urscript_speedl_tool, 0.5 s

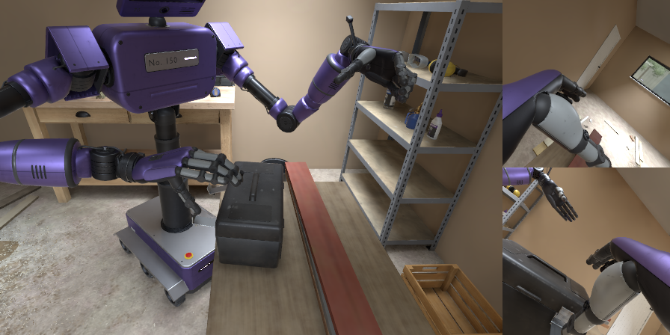R -102 509 739, 73 68 -8, 68 -73 -7, 168, tips 27 -19 216, 37 182 218, 7 183 219, -22 184 213, -49 181 180. L 391 200 940, -52 32 -79, -82 6 57, 168, tips 26 18 216, 37 -182 218, 7 -183 219, -22 -184 213, -49 -181 180. Camera 733, 1 49 87, 100 -2 0

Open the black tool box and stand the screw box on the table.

speedl(in_tool([0.000, -0.061, 0.019, -0.10, 0.01, -0.01]), a=5) # right
rq_move(0) # right
set_thumb([0.000, 0.000, 0.000]) # right
set_index([0.000, 0.000, 0.000]) # right
set_middle([0.000, 0.000, 0.000]) # right
set_ring([0.000, 0.000, 0.000]) # right
set_little([0.000, 0.000, 0.000]) # right
speedl(in_tool([0.000, 0.000, 0.000, 0.00, 0.00, 0.00]), a=5) # left
rq_move(0) # left
set_thumb([0.000, 0.000, 0.000]) # left
set_index([0.000, 0.000, 0.000]) # left
set_middle([0.000, 0.000, 0.000]) # left
set_ring([0.000, 0.000, 0.000]) # left
set_little([0.000, 0.000, 0.000]) # left
